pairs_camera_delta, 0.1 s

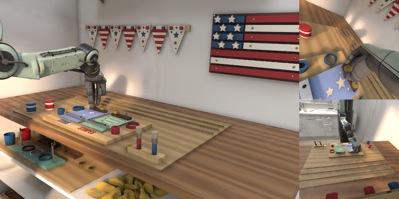R -251 15 1207, -2 96 28, 9 -28 96, 29, tips 19 32 149, 31 80 150, 8 80 150, -13 48 80. Base. Camera 380, 2 -97 -24

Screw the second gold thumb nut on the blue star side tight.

position x=+0 y=+0 z=+0 rotation rx=+0.3 ry=-14.6 rz=-3.7 thumb thumb_x=+0 thumb_y=+0 thumb_z=+0 index index_x=+0 index_y=+0 index_z=+0 middle middle_x=+0 middle_y=+0 middle_z=+0 ring ring_x=+0 ring_y=+0 ring_z=-1 | base forward=+0 left=+0 turn_left=+0.0
